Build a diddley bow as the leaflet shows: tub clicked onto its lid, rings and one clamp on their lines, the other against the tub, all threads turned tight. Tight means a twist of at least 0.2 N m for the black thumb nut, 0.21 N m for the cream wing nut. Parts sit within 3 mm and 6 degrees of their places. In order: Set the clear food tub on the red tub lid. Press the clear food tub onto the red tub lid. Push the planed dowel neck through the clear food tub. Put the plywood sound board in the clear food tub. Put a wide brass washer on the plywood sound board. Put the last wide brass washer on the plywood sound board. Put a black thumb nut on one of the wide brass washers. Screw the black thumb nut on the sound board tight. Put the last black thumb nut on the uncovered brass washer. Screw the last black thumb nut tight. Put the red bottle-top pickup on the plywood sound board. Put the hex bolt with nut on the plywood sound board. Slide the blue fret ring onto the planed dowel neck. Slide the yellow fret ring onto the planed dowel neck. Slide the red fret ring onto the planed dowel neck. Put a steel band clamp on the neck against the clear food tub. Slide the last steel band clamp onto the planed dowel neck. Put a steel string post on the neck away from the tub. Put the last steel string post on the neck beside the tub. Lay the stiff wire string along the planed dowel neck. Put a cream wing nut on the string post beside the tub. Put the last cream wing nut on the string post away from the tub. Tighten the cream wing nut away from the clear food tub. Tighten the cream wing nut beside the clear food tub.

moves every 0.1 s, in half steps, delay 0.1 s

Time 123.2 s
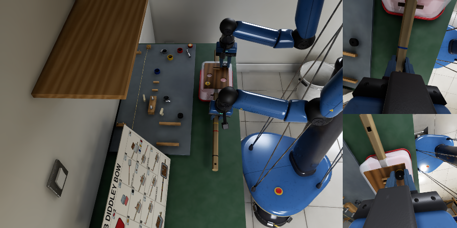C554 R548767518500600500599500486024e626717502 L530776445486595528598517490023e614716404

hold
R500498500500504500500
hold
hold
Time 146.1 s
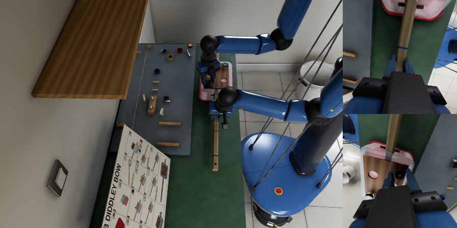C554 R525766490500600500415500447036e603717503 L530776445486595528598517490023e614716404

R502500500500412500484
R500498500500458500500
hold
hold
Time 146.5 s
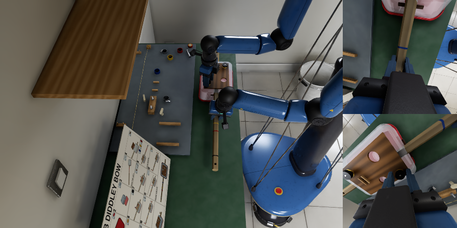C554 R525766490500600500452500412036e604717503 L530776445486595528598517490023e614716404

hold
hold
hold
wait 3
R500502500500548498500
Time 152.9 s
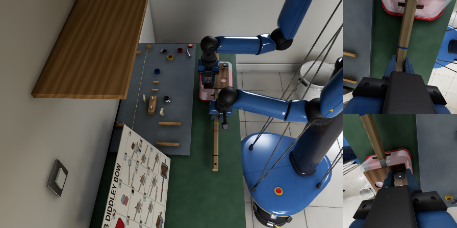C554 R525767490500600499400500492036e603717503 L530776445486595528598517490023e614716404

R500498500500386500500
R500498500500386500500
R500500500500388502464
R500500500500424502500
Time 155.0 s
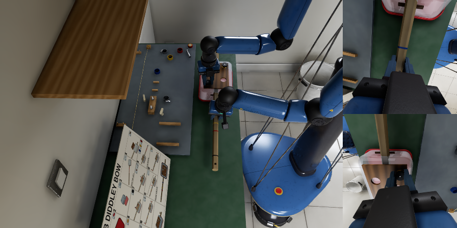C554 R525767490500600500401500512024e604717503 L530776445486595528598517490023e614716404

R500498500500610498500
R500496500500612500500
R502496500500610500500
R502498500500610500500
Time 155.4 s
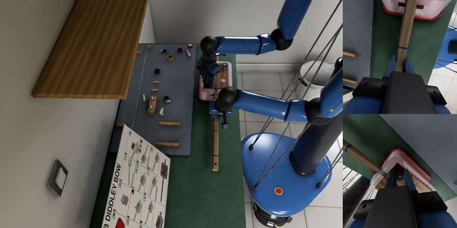C554 R525767490500600500443500582024e604717503 L530776445486595528598517490023e614716404

R500498500500608498500
R500498500500588498500
R500496500500566500500
R502496500500556500500
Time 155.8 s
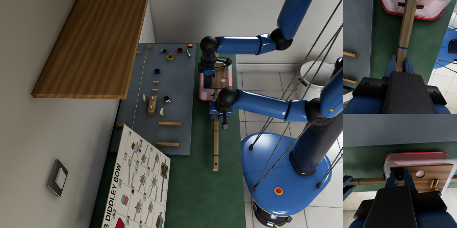C554 R525767490500600500506500600024e603717503 L530776445486595528598517490023e614716404

R500496500500554500500
R500498500500554500500
R500496500500554500500
R500496500500554500500
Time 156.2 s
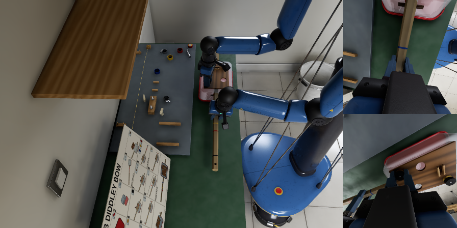C554 R525767490500600500541500591024e603717503 L530776445486595528598517490023e614716404

R500498500500554500500
R500498500500542500500
R500496500500528500500
R500500500500498500500
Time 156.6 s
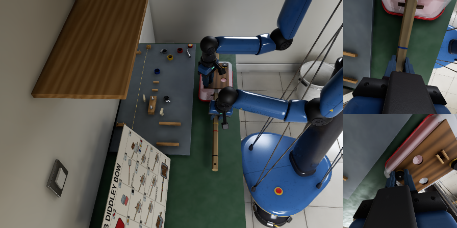C554 R525767490500600500568500573024e603717503 L530776445486595528598517490023e614716404

R500500500500490500500
hold
hold
hold
R504496499500508500500
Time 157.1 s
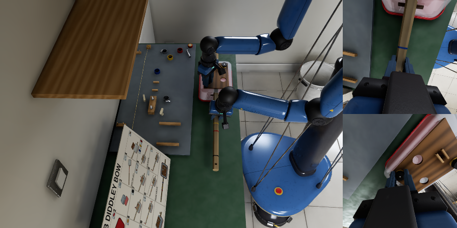C554 R525767490500600500567500574024e603717503 L530776445486595528598517491023e614716404

R504494499500516500500
R502494498500520500500
R500496498500522500500
hold
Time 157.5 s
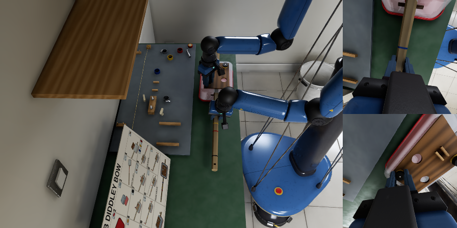C554 R525767490500600500574500567024e604717503 L530776445486595528598517489023e614716404

R500496500
R500496500500506500500
hold
hold
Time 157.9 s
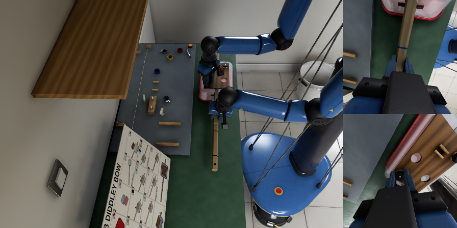C554 R525767490500600500576500565024e604717503 L530776445486595528598517489023e614716404

R500500500500500500500
hold
R502498500
hold
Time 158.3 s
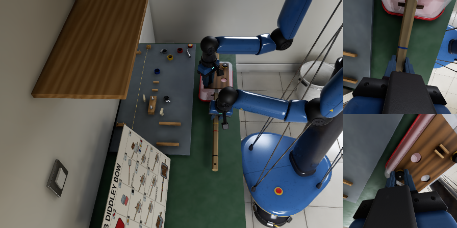C554 R525767490500600500576500565024e604717503 L530776445486595528598517490023e614716404

R502498500500500500514 L500500500500500500504
hold
hold
hold
hold
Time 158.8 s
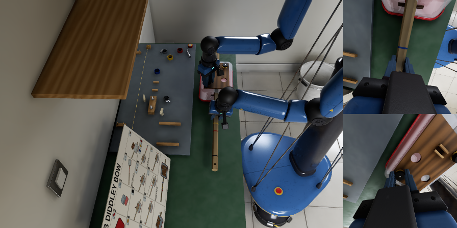C554 R525767490500600500576500565035e604717503 L530776445486595528598517490023e614716404

hold
R500498500 L500500500500500500508
R499478504500502500500
R498454511 L500500500500498500510
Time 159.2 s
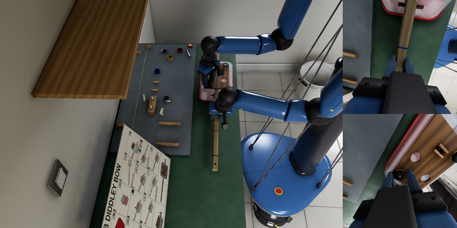C554 R526766490500600500576500565038e604717503 L530776445486595528598517490023e614716404

R489464544500494500500
R479492582500486500503 L500498500
R474510607500482498500
R472516618500480500500
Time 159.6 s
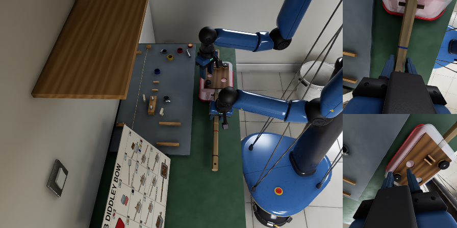C554 R522761503500600500572500569038e600717505 L530776445486595528598517491033e614716404

R472518620502480500500
R472518620502480500504
R470518618502478500500
R470518620502478500500 L500500500500500500506
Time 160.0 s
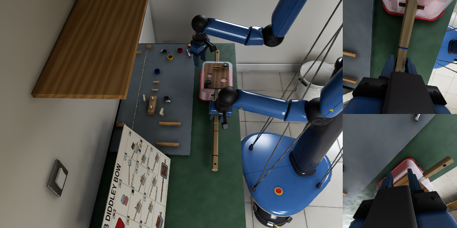C554 R516765529501600499560500580042e591715511 L530776445486595528598517491033e614716404

R470518620502480502500 L500500500
R470518620500480502500
R472516620500478500500
R472516618502480500503
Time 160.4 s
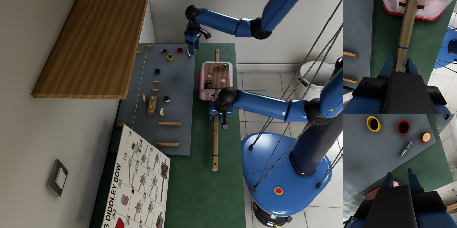C554 R510769555500600499547501588042e580710522 L530776445486595528598517491039e614716404

R475514601502482500500
R480510580502486500500 L500500500500500500505
R487506547502492502500
R497502517 L502498498
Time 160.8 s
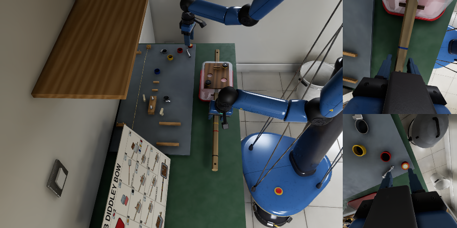C554 R505772575501600499537500593045e571703532 L530776446486595528598517491044e614716404

L503484493
R500498498 L506466489
L508458487
L506458489
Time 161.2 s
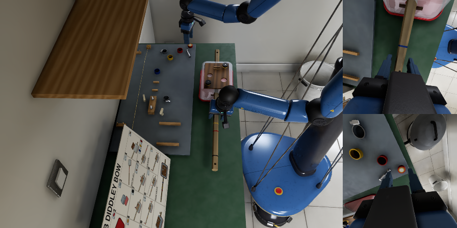C554 R505772577500600500535500593045e571702533 L531773444486595528598517491044e615716403

L505474493
L502490498
hold
hold
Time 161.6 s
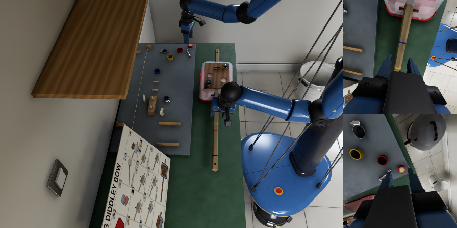C554 R505772577500600500536500593045e571702533 L532767443486595528598517491044e616717403

R506520501500498500496
R513538504500496500495
R513538504
R507530503
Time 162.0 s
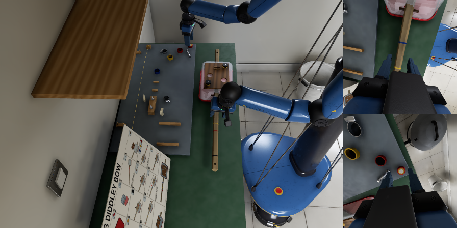C554 R506777577500600500534500594045e571702533 L532767443486595528598517491044e616717403

R502524500
R500518500
R500510498
hold
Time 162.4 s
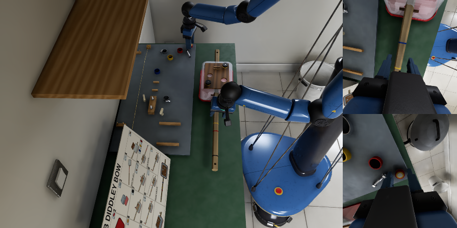C554 R507783577500600500534500594040e570702534 L532767443486595528598517491044e616717403

hold
R502500500500500500482
hold
hold
hold
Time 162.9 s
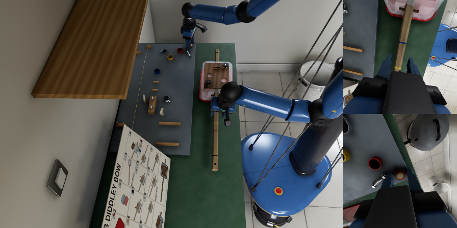C554 R507783577500600500534500594036e570702534 L532767443486595528598517490044e616717403

hold
hold
R500496500
R500484500
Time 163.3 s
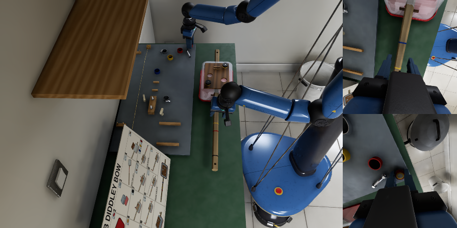C554 R507783577500600500534500594025e570702534 L532767443486595528598517490044e616717403

R500472500
R500466500
R500468500
R500480500
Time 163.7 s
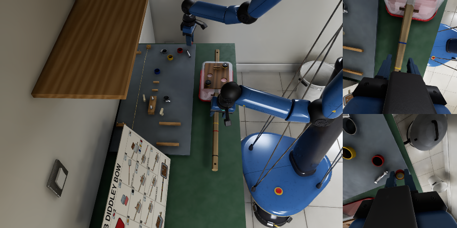C554 R507776577500600500534500594025e572703533 L532767443486595528598517490044e616717403

hold
hold
hold
R503468493
R507436481500498500500
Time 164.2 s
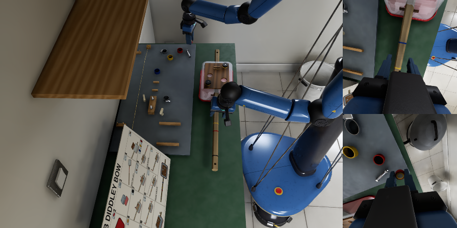C554 R507773577500600500534500594025e573704532 L531767443486595528598517490044e616717403

R519426454500496500500
R529430429498494500500
R539456403498492498500
R545484388500490498500
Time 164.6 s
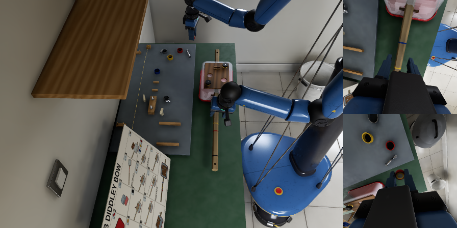C554 R511760565499600500531500595025e579708526 L532767443486595528598517490044e616717403

R546498383500490500500
R546502381498490500500
R546502381498490498500
R548500381498490498500
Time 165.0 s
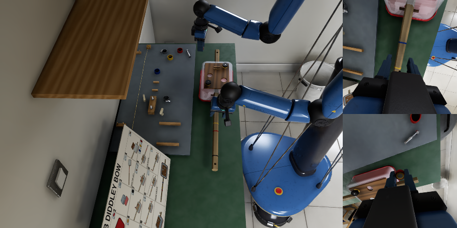C554 R522759537500600500522500597025e597716511 L532767443486595528598517490044e616717403

R548500381498488500500
R548502381498488500500
R546502381498490498500
R545506388498490498500
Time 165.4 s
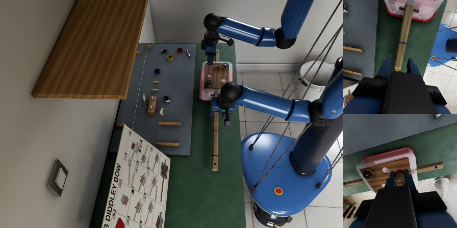C554 R533759511500600500514500599025e610718505 L532767443486595528598517490044e616717403

R537520411498492500500 L500500500
R525534439498496500500
R511526468
R504510489
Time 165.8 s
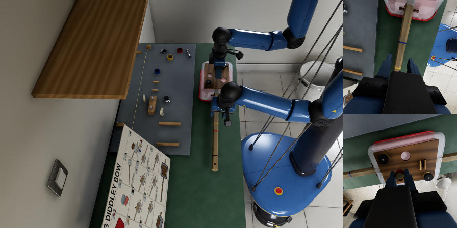C554 R538764496500600500510500599025e617718505 L532767443486595528598517490044e616717403

hold
hold
R512504498
R524508496502500500500
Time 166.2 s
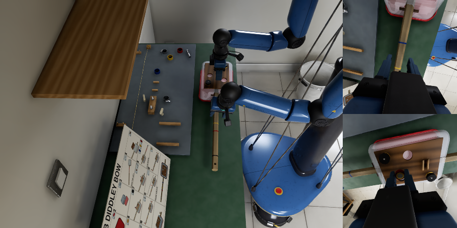C554 R539764496500600499510501599025e617718505 L532767443486595528598517490044e616717403

R530510497
R528512498
R516510498
R504506499
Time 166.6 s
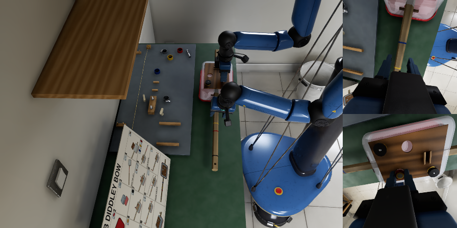C554 R545767496500600500510500599025e623717506 L532767443486595528598517490044e616717403

R500506500
R500506500
R500506500
R500506500
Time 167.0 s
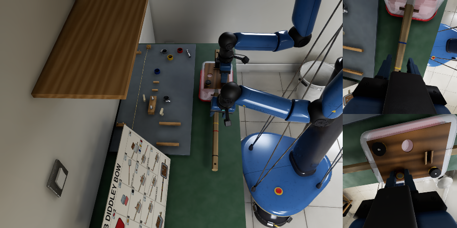C554 R544768495500600500510500599025e623717506 L532767443486595528598517491044e616717403

hold
hold
hold
R500500500500500498511
hold
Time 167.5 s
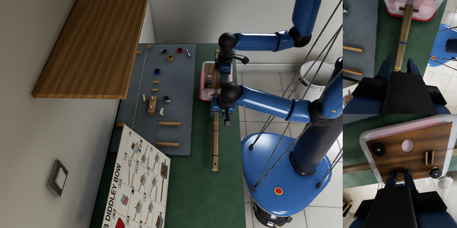C554 R544769496500600500510500599025e623717506 L532767443486595528598517490044e616717403

hold
hold
hold
hold
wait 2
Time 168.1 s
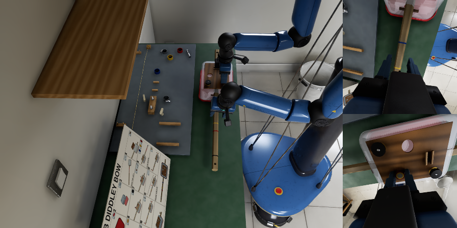C554 R544769496501600500510500599036e623717506 L532767443486595528598517490044e616717403

hold
R502484500
R500458502
R486456525500514500500
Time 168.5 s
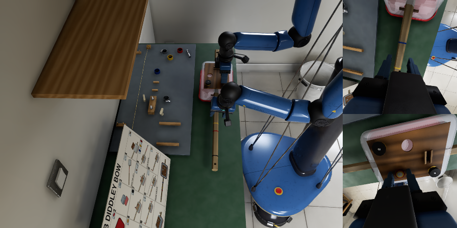C554 R545764496501600500510500599036e623717506 L532767443486595528598517490044e616717403

R465474558500532500497
R448490583500544500500
R438498597502552500500
R435500603502556500500
